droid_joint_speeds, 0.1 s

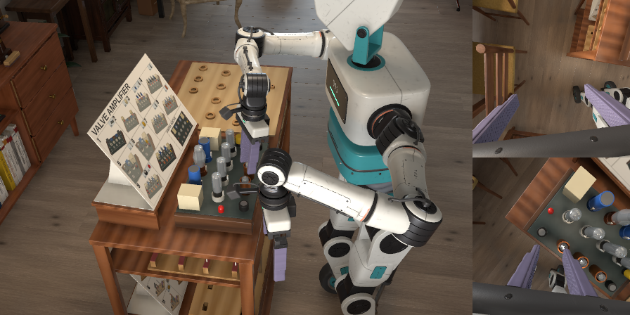R joints 99 1 -82 89 92 -96 76, 409 77 202, 11 3 -99, 22 -98 0, 45. L joints 119 76 -99 99 -80 108 -156, 400 441 248, 0 0 -100, 0 -100 0, 128. Torso joints 402. Base. Camera 546 1246 1233, -7 -76 -65, -99 12 -4

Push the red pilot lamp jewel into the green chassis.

[0.13, 0.13, 0.19, 0.56, 0.20, -0.16, 0.47, 0.34, 0.00, 0.00, 0.00, -0.01, 0.00, 0.00, -0.01, 0.00, 0.000, 0.000, 0.000, 0.00]
